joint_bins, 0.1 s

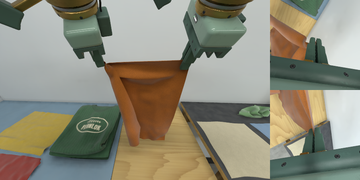R joints 159 30 -100 106 -103 106 -50, 457 -111 1253, 55 -1 -83, 83 0 55, 2. L joints 156 29 -95 107 143 -115 44, 455 113 1258, 60 8 -80, 74 33 59, 2. Torso joints 255. Base. Head 3 29. Camera 192 5 1317, 88 5 -48, 5 -100 0

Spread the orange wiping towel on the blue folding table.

126 128 130 126 127 131 126 0 127 125 128 122 134 122 141 0 127 128 128 128 128 128
